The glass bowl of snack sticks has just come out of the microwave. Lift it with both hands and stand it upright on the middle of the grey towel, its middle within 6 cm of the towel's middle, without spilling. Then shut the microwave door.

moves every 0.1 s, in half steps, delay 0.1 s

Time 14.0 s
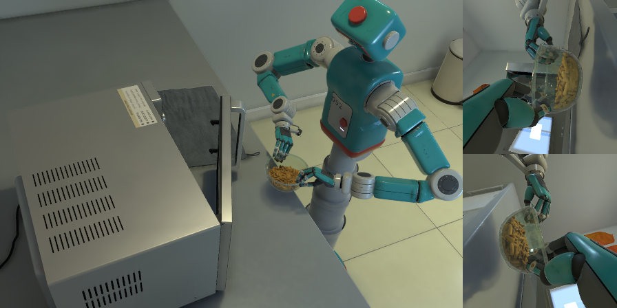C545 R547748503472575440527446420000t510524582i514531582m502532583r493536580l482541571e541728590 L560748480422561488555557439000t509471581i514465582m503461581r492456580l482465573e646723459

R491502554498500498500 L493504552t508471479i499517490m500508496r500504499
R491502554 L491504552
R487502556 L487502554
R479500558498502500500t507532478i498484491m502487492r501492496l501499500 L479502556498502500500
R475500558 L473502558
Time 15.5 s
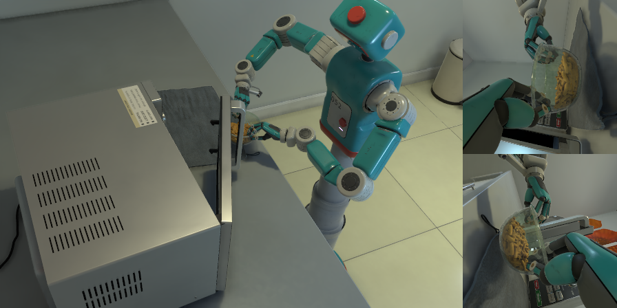C545 R513749549468574441520445419000t510524581i514532582m502533583r492537580l482540571e555709613 L523748524422562494550556434000t509470581i514464582m502460582r491455580l482465573e591735470

R428496543500510502500e474510482 L422498537502506500500
R436498537e482536478 L432500529502506500500e444474547
R438504535498506500500 L432506527500506502500e451476551
R432510535500508500500 L424512525500506502500e453478568
R434518531500510500500 L424516523502504502500t507474481r500504499e463486582
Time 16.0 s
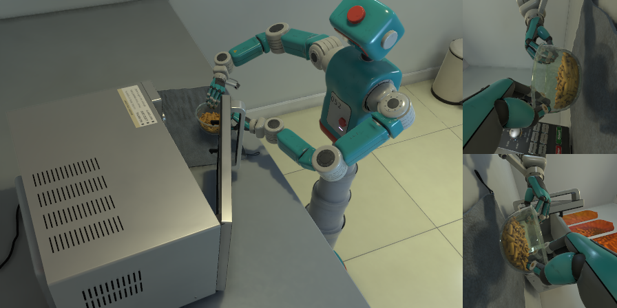C545 R493750559464574443515445418000t510525581i514532582m502533584r492537580l482540571e549717606 L502750534421561498545556431000t510470581i514463583m502460582r491455580l482465573e576730485

R446524523 L438518515502504502500
R466526514500504500500 L462526508500502500500
R484522508t507531478m502487491 L484530502500502496500t508474481m501511494r500506498
R496514504 L502526500
R502504500 L510514496502500500500e502502524
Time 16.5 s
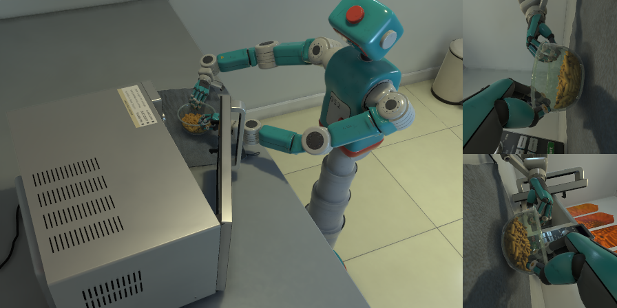C545 R484757563463574445513445418000t511525581i514532582m502533583r492537580l482540571e541723594 L491756537421562501543556429000t509470581i514464582m501459582r491454580l482465573e574730504

R506498498
hold
hold
hold
hold
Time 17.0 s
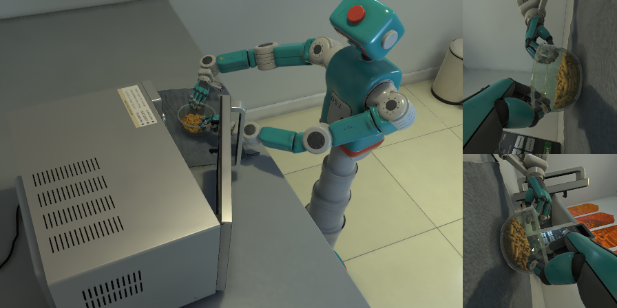C545 R484757563462574445513445417000t510525581i514532582m502534583r492537580l482540571e541723594 L492757537421561501543557430000t509470581i514464582m501459582r491454580l482465573e574730505

R506496500t506526484i499487493m502489493r501494497 L506498496t507478486i499516491m502509495r500504499
Rt502511496i499495498m501495498r500498499 Lt503491496i500506497m501504498r500501500
R504496502t500499500i500501500m500501500r500501500l500501500 L506496496t500501500i500499500m500499500r500499500l500499500
Rt500497500i501503500m500503500r500503500l500503500 L506496498t500503500i500497500m499497500r500497500l500497500
R506496502t500496500i501504500m500505500r500504500l500505500 Lt500505500i500496500m499496500r500496500l500496500
R506492502t500485500i500516499m500516498r500514500l500514501 L506492500t500518501i500486500m499486500r500487500l501484500
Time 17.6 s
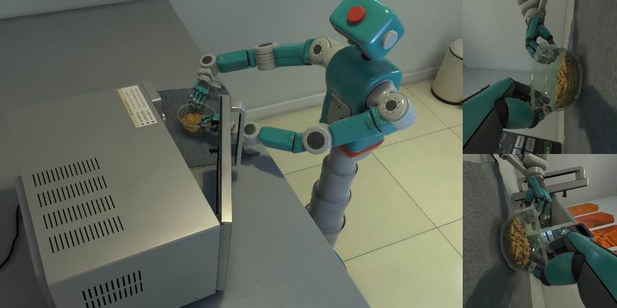C545 R483757563462574445512445417003t510523581i514536583m502537584r492540580l482542571e541723594 L492756537421561501543557430004t509472581i514460583m501457582r491452580l482463573e574730505

R506484504t500475501i500524500m500523499r500525500l499522498 L506478498i500488500m501488501r500490500l500484500
R506472506t500474500i500528500m500526500r500525500l499519497 L510462494t501512501m501495501r501496500l499489499
R506454508i500518500m501519500l500512496 L520442488502498498500m502502500r501504500l500496499e489482432
R506440510502502500500i500510498r500507499l500506497 L532428486506496494500r501506500e483454414
R504448514506504498500 L550434485510496492500r500504500e479424410
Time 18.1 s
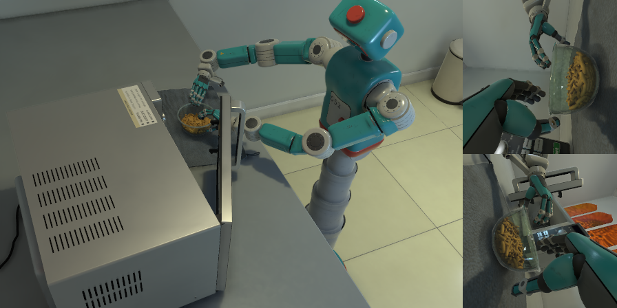C545 R483750565462574445512445417063t510494582i514567583m502567584r491569580l481567569e542719599 L493747536422562501545557431032t510489582i514448583m502448583r492445580l481447572e572726491

R500464518510508494500 L566450481516494490500e479398420
R496478524516512490500 L580476475520492488500e495416432
R494486528522514486500 L588494471522490488500e513454442
R492494530528516484500 L590506471524490488500e527494448
R492500530530518484500 L590510471524492490500
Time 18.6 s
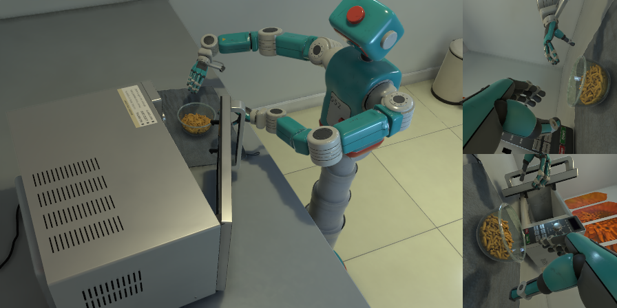C545 R481743572465584460500457410063t510493581i514567583m503569583r491570580l481569567e542712602 L512739530428569505555562444031t510490582i514448583m503448582r492447580l482447572e573710472

R492510526530520484500 L586508465524496492500
R494520522530520484500 L580502457524498494500
R496530516530518484500 L565490447522500494500
R498540512530518484500 L547478442520502494500
R498554506528518484500 L527478444516502496500
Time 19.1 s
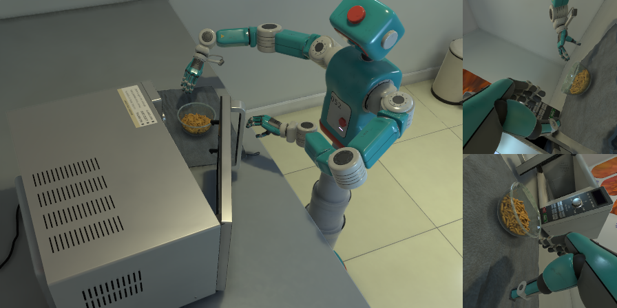C545 R478749579475596490479484404063t510493581i514567583m503569583r491570580l481569567e540711600 L531740519433572518561568459031t510490582i514448583m503448582r492447580l482447572e589713456

R502562500526518486500 L516486454512502498500
R502560498522514488500 L508492474508500500500
R504552498516510492500 L504498490
R504538498510506496500 L502500498500500500500
R506524500504504498500
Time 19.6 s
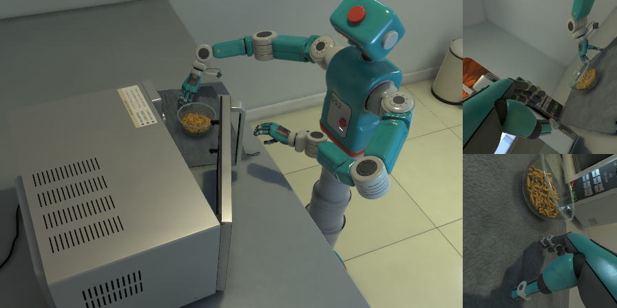C545 R478764580486598511466506406063t510493581i514567583m503569583r491570580l481569567e538716594 L534737511434571524562570465031t510490582i514448583m503448582r492447580l482447572e596712452

R504510502500506498500 L504498500
R502506506500510498500
R500506510500518498500m500499500
R498506516500526496500i500501500
R496504520500532494500m499498500
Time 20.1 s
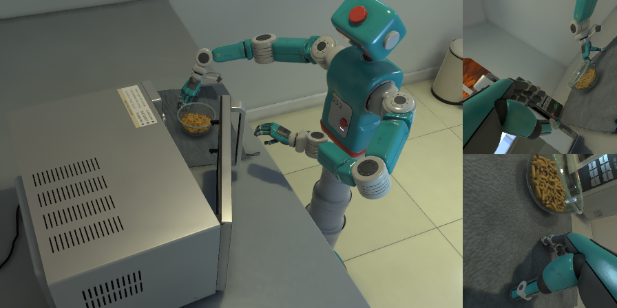C545 R478766581488599512457506410063t510493581i514571582m503572582r491570580l481569567e538716594 L534737511434571524562570464031t510490582i514448583m503448582r492447580l482447572e596712452

R496504522500536496500
R496504522500536496500i499497501m499496501
R496504522498536496500i499496501m499495501
R494504522498538494500i499495502
R494504522498538494500i499495502m499494501
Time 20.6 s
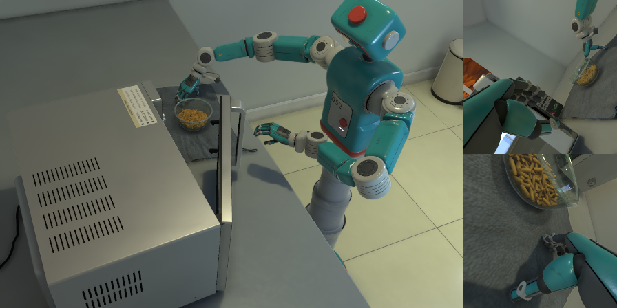C545 R476766585496599512431506428063t510492581i515572581m503572582r491570580l481569567e538715596 L534737511434571524562570464031t510490582i514448583m503448582r492447580l482447572e596712452

R494504520498538496500
R492504520498538496500i499495502
R492504520498536496500m498494501
R492504520498536496500i498496501
R492504520496538496500m498495501
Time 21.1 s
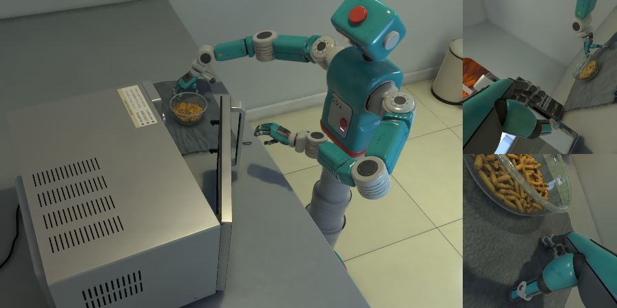C545 R473766590502600509412506453063t510493581i515569582m503569582r491570580l481569567e538715595 L534737511434571524562570464031t510490582i514448583m503448582r492447580l482447572e596712452

R490504518496538496500
R490504518496536496500i499499500m499497501
R492504516498534496500i499501500m499498501
R494504514498528498500m499499501
R496504512498520498500i499503499m499499501
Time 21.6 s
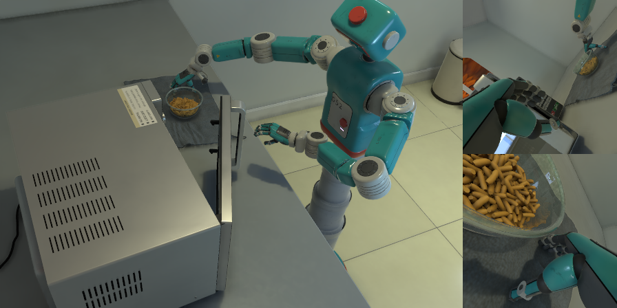C545 R470766593506600504402506483063t510493581i514566583m502568583r491570580l481569567e536715592 L534737511434571524562570464031t510490582i514448583m503448582r492447580l482447572e596712452

R500504508498512498500m499499501
Ri499504499m499499501
Ri500505498m499500500
Ri500506498
Ri500506498m499500500
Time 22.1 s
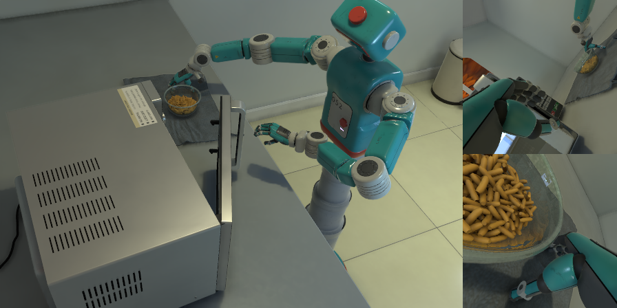C545 R469766594505600502401506489063t510493581i513567583m503569583r491570580l481569567e535715591 L534737511434571524562570464031t510490582i514448583m503448582r492447580l482447572e596712452

hold
Ri500504498
Rm499500501 L500500498
Ri501503499
Ri501503499
hold
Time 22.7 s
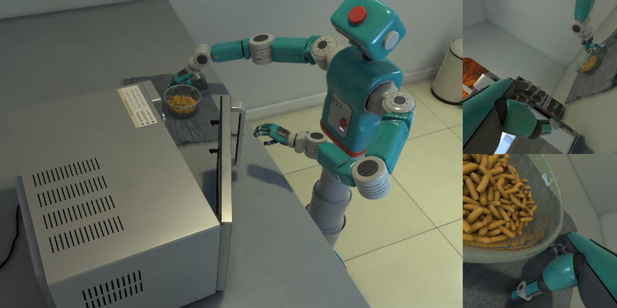C545 R469766594505600502401506490063t510493581i513571581m503569583r491570580l481569567e535715591 L534737510434571524562570464031t510490582i514448583m503448582r492447580l482447572e596711452

hold
Ri501500500m498501500
R506498500i500498501 L498498496502500500500
R506488500 L494498486504500500500
R504478496i500498501e502498506 L490496480506500500500
R506470496500500498500e504510502 L490496480506500500500
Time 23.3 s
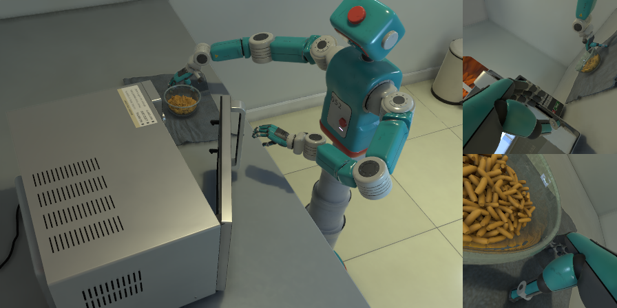C545 R469765594506600502401506490063t510492581i514571582m501570583r491570580l481569567e536714592 L532737509434571526562570466031t510490582i514448583m503448582r492447580l482447572e597712452

R508470500m501500500e506516498 L490498480506500500500
R508470504e504514498 L490498480506500500500
R506470500e502510496 L490498482
R506466502m501500500e502506498 L484496484504500500500
R510454508e504502504 L472498490506496500500
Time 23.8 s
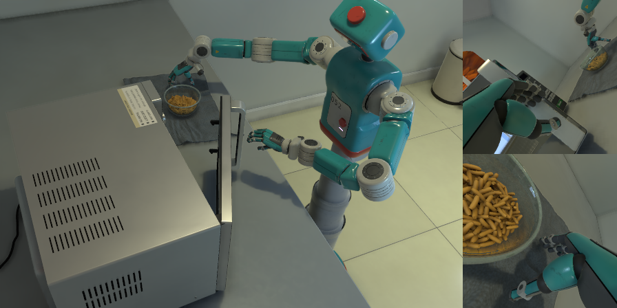C545 R469756595507600502401507490063t510492581i514570582m502570583r491570580l481569567e537717593 L528737504435570529562572469031t510490582i514448583m503448582r492447580l482447572e599712451

R518446520e510498514 L458498496506492502500
R528448536e518494526 L444500503504486504500
R534458542 L430500505502482506500
R532470538 L422500507502480508500
R524480526 L418498503502478508500
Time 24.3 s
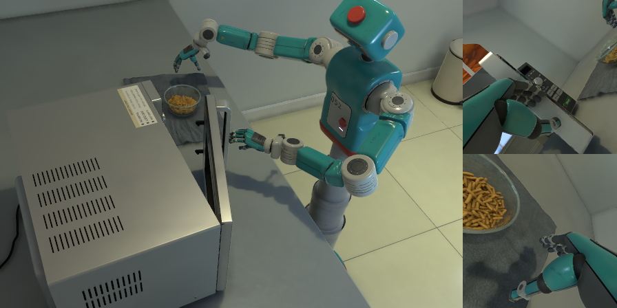C545 R475745603507600502401507489063t510492581i514570582m503570583r491570580l481569567e542716601 L511737504429566523563575480031t510490582i514448583m503448582r492448580l482447572e588716458

R514490512 L418498499502476508500
L418498495500478508500
L422498491500480508500
L434498489500482506500
L450498489500484506500
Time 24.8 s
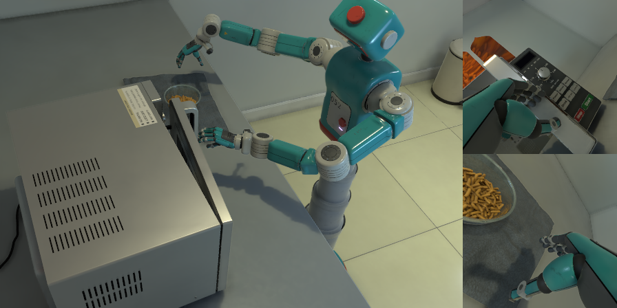C545 R475744605507600502401507489063t510492581i514570582m503570583r491570580l481569567e543715602 L489737502422561510561579492031t510490582i514448583m503448582r492448580l482447572e575719474

L462496490500488504500
L468496488500490504500
L472500488500492502500l499497500
Lr499494501
L498500496502498500500r499494501l498495500
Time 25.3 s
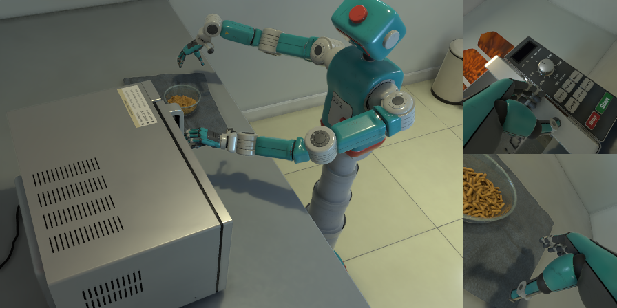C545 R476744605507600502401507490063t510492581i514570582m503570583r491570580l481569567e543715602 L481737501419559503559581497031t510490582i514448583m503448582r493452579l484450572e570719486

L510498498
L522498500500500500500r498493502l497494500
L540496504r498494501
L556496509r499498500l499499500
L566498515r501502500l500502500
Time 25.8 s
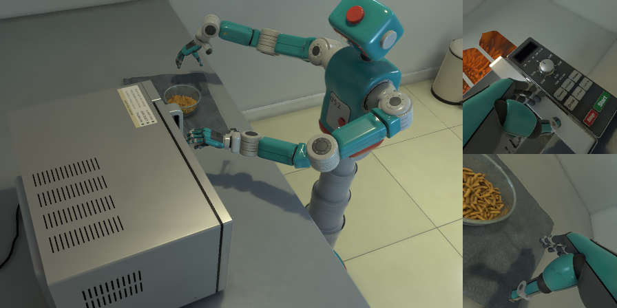C545 R475744605507600502401507489063t510492581i514570582m503570583r491570580l481569567e543715602 L487737502419559503559581498031t510490582i514448583m503448582r491444581l481443572e574721478

L564498515r501503500
L550498511l501502500
L534498508
Ll500501500
hold
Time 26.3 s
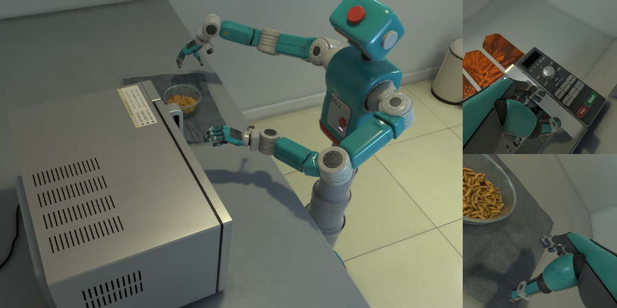C545 R476744605507600502401507489063t510492581i514570582m503570583r491570580l481569567e543715602 L498737505419559503559581498031t510490582i514448583m503448582r492447581l482446572e579723471

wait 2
L504498498
L506498498
L506498498
L506498498
hold
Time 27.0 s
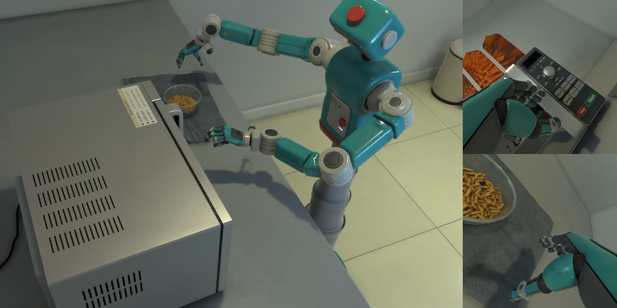C545 R476744605507600502401507489063t510492581i514570582m503570583r491570580l481569567e543715602 L498737504419559503559581498031t510490582i514448583m503448582r492447581l482447572e580723471

hold
hold
hold
hold
hold
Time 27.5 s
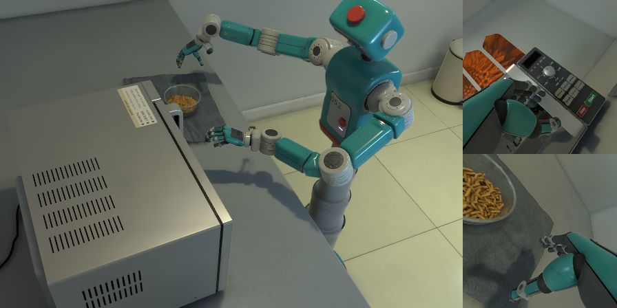C545 R476744605507600502401507489063t510492581i514570582m503570583r491570580l481569567e543715602 L498737504419559503559581498031t510490582i514448583m503448582r492447581l482447572e580723470

hold
hold
